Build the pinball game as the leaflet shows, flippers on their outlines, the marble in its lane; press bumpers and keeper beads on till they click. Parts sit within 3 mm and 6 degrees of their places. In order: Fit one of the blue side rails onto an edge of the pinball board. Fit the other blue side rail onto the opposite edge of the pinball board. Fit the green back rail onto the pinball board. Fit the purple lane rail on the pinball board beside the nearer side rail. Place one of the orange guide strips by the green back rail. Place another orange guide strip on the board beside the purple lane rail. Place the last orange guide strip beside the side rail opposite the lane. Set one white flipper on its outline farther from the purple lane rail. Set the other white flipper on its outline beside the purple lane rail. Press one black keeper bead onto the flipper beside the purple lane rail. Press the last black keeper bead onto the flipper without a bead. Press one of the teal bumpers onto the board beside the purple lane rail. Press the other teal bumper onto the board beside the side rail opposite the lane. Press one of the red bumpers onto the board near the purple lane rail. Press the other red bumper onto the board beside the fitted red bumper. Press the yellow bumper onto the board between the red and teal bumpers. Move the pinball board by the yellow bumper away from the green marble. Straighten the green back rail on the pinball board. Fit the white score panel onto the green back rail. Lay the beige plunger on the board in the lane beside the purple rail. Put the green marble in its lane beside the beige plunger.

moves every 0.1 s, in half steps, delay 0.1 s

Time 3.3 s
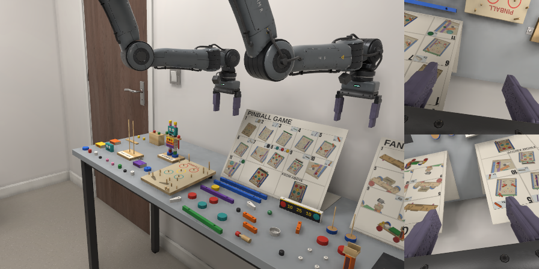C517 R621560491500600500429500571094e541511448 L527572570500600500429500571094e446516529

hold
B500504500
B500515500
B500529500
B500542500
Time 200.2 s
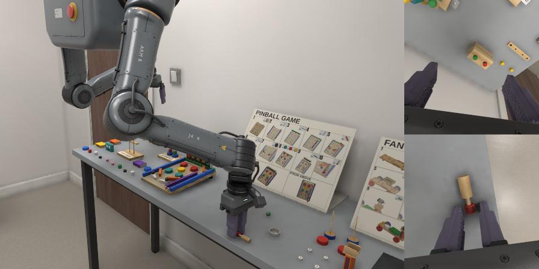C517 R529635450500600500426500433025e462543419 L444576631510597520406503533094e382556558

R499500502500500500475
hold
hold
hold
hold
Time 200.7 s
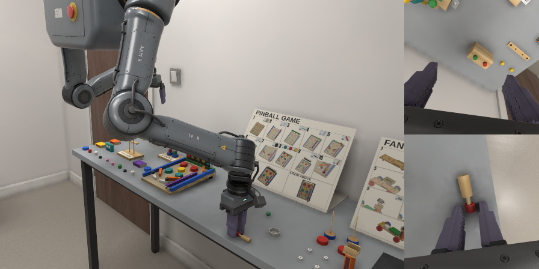C517 R529635450500600500426500433016e461543419 L444576631510597520406503533094e382556558

hold
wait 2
R500482500
R494464506500496500500
R465460533501474498500e476494497
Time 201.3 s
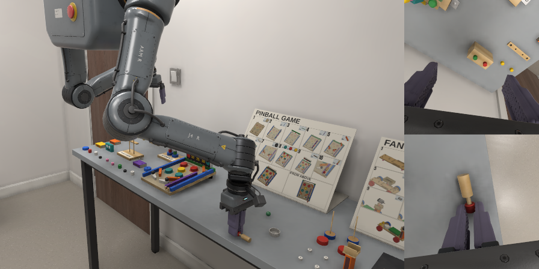C517 R529633450500600500426500433013e461543420 L444576631510597520406503533094e382556558

R433464562501448498500e465484485
R412474579501434498500e469472471
R408484586501428498500e488466459
R407490591502426497500e514466452
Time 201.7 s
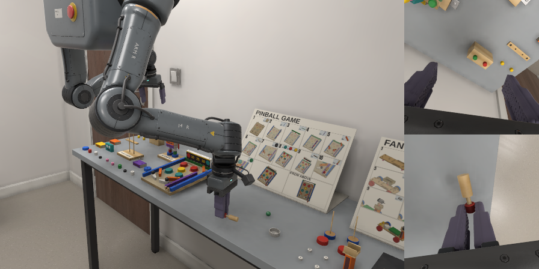C517 R516625462501600500452501412013e455539416 L444575631510597520406503533094e382556558

R406492592502426497500e545470451
R406494590502426497500e578480462
R406498585502428497500e603494482
R409502584502428497500e599512512
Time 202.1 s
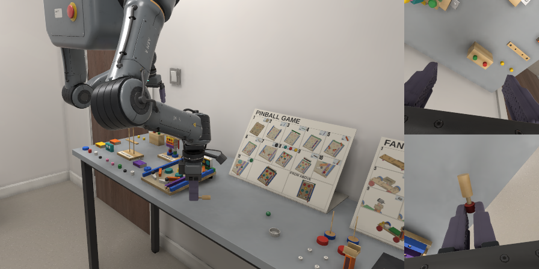C517 R495623483503600502508502400013e465533406 L444576631510597520406503533094e382556558

R409504584500430496500e583528541
R417506575499438497500
R434508560499448497500
R460512537499466497500
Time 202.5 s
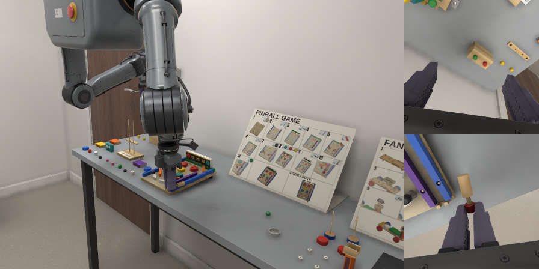C517 R476624501505600504557501418013e485539414 L444575631510597520406503533094e382556558

R481512519500484500500
R489510507
R495506504502498501500
R500502504
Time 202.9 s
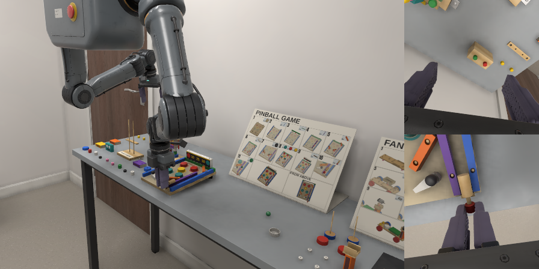C517 R470626506505600504570500428013e491542421 L444576631510597520406503533094e382556558

R500500500500498500500
R498500499
hold
hold
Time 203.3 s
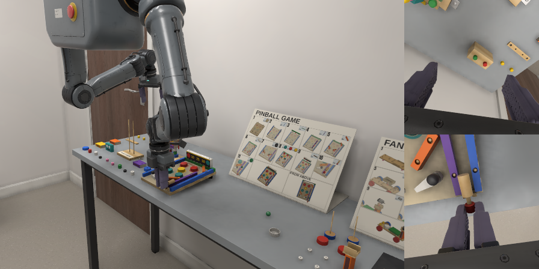C517 R470627506505600505571500429013e491542421 L444576631510597520406503533094e382556558

R500504500
R501508498500502500500
R501508498
R500508500
R500508500
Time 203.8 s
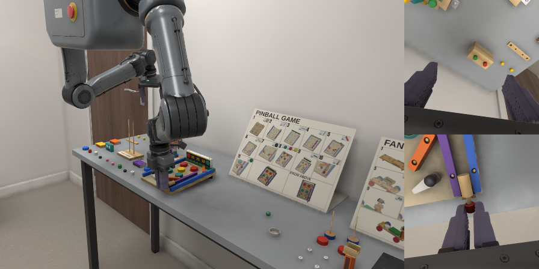C517 R470628506505600505570500429013e492542422 L444576631510597520406503533094e382556558

R502508501
R502508501
R500510500
R500510500
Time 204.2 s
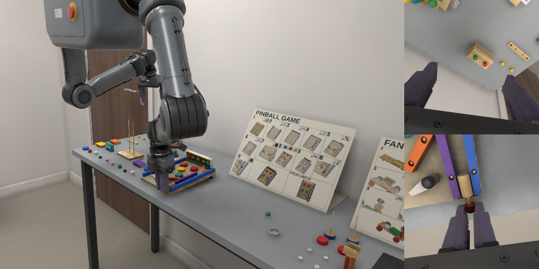C517 R470630506505600505570500429013e492543422 L444576631510597520406503533094e382556558

R500508500
R500504500
hold
hold
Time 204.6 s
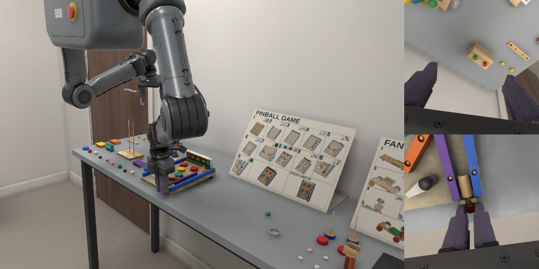C517 R470631506505600505570500429013e492543423 L444576631510597520406503533094e382556558

R500500500500500500510
R500500500500500500506
hold
hold
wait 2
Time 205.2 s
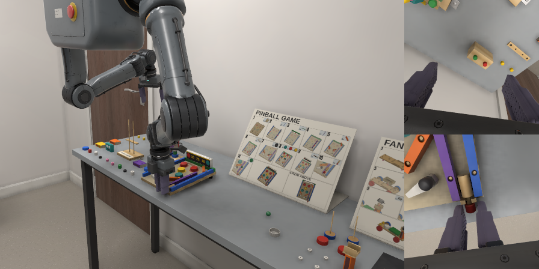C517 R470631506505600505570500429019e492543423 L444576631510597520406503533094e382556558

R500492500
R498476499
R519468493
R561472482e451486457
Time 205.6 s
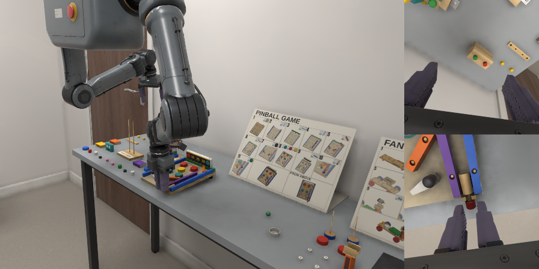C517 R470628506505600505570500429019e492542422 L444576631510597520406503533094e382556558

R595480470499500502508e425488458
R612488462e423496480
R621492463497498501500
R623496462
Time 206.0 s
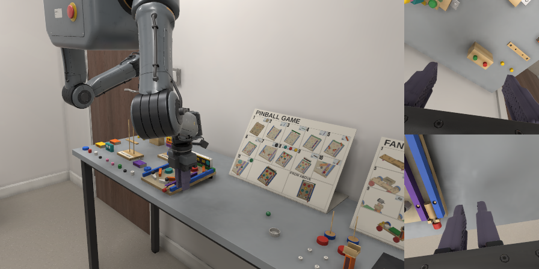C517 R492624499504600505570501429024e478540415 L444576631511597520406504533094e382556558

R622498461496500502500
R622498461
R621498463497500501500e535526550
R621500463497500501500e559518542
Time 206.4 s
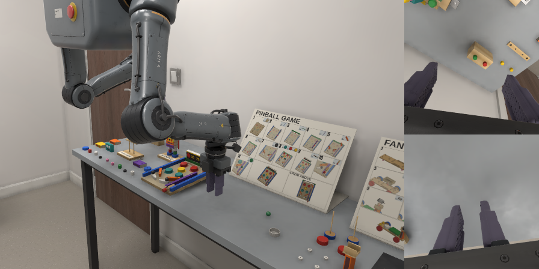C517 R518623490502600503571500429027e472546424 L444575631510597520406503533094e382556558

R619502464496500502500e578506530
R619502464e584494520
R610504465497500501500e579490514
R589506471e564488512
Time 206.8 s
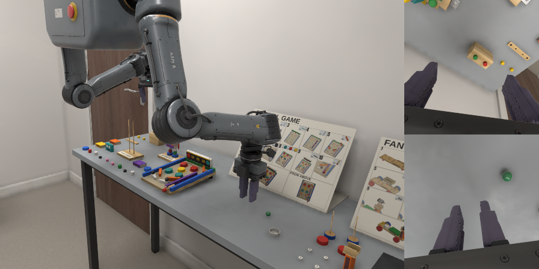C517 R545624482501600501571500429027e487548431 L445575631511597520406503533094e382556558

R567506481e549488509
R542508486500500500500e530492505
R521508492
R508504498
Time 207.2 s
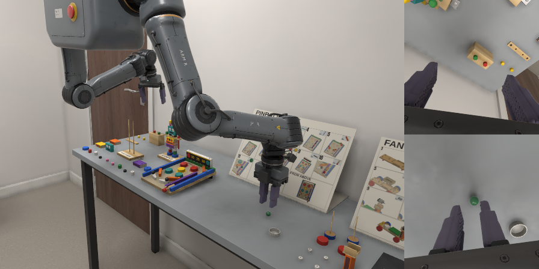C517 R558626478500600500571501429027e499546433 L444576631510597520406503533094e382556558

hold
R500500500
hold
R498506499
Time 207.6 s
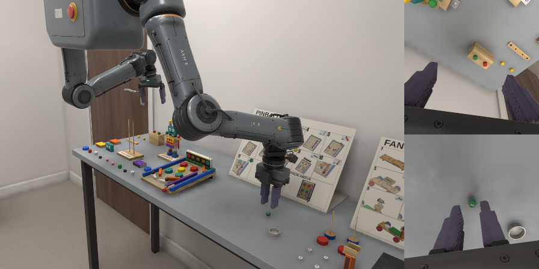C517 R558626478500600501571500429027e499545433 L444576631510597520406503533094e382556558

R499516497
R499526497
R501532498
R500528500
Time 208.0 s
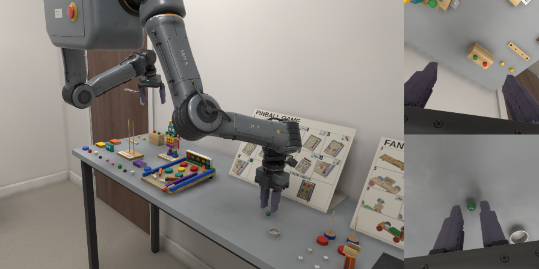C517 R558630478500600500571500429027e499545432 L444576631510597520406503533094e382556558

R500518500500500500500
R500510500
R500504500
hold
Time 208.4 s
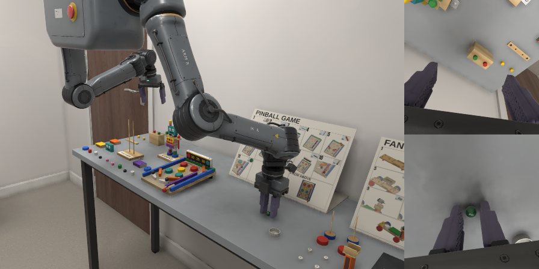C517 R558634478500600500571500429027e500545432 L444576631510597520406503533094e382556558

hold
R500500500500500500486
hold
hold
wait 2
